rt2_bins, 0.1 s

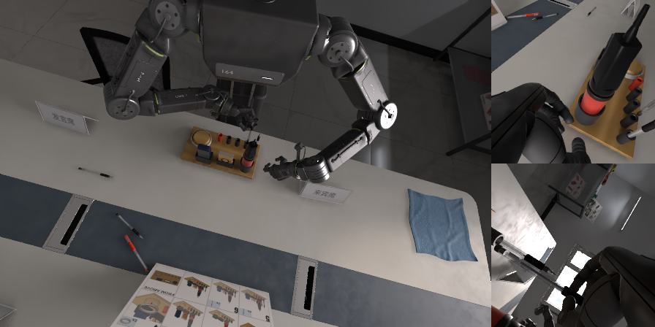R 149 53 183, 80 55 -24, -57 82 0, 1, tips 15 28 90, 15 48 92, 5 37 56, -9 35 50, -18 34 45. L 260 142 151, -69 -13 -71, -51 78 36, 11, tips 14 -23 90, 15 -56 91, 5 -36 62, -8 -33 56, -17 -33 50. Base. Camera 623 -45 935, -40 10 -91, -7 99 14

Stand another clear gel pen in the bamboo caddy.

0 128 128 126 128 128 128 255 128 128 128 128 128 128 128 128 128 128 128 128 128 128 128 128 128 128 128 128 128 220 128 128 128 128 128 128 128 128 128 128 128 128 128 128 128 128 128 128
